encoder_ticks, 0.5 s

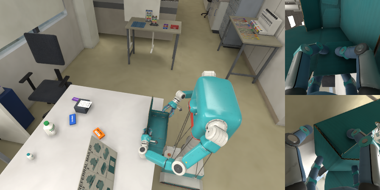R joints -12 26 -29 135 31 -59 -10, 305 -109 941, 48 63 -61, 46 41 79, 112, tips 0 -54 125, 44 0 127, 0 71 123, -37 0 127. L joints 25 25 -31 64 126 -68 -59, 447 91 931, 0 -100 -8, -69 5 -72, 10, tips 0 16 117, 18 0 120, 0 -8 117, -7 0 118. Torso joints 568. Base. Camera 379 832 2097, 12 -69 -71, -98 -19 2
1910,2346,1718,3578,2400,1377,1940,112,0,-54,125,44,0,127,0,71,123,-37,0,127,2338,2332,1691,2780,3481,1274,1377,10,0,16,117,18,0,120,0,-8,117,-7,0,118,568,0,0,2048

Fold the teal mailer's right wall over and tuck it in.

1914,2346,1717,3575,2400,1370,1941,104,0,-48,124,18,0,123,0,69,124,-20,0,123,2335,2330,1688,2772,3477,1274,1374,0,0,4,110,-11,0,98,0,15,98,16,0,97,568,0,0,2048
